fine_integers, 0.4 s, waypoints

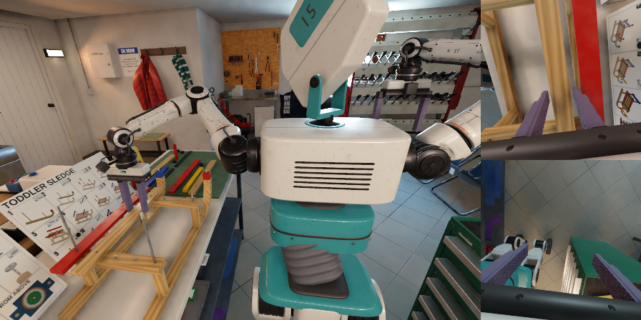R 320 -300 366, 0 0 -100, 0 -100 0, 128. L 42 602 154, -4 0 -100, 1 100 0, 47. Base. Camera -530 129 602, 90 15 -40, 15 -99 -4
31968,-30007,36625,-31407,1,2,12800,4151,60157,15351,-113,-30996,-27,4716,0,0,0

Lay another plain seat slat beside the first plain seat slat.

31964,-30023,36625,-31408,0,3,12800,4340,60132,18710,-115,-30801,44,4616,-2,2,2
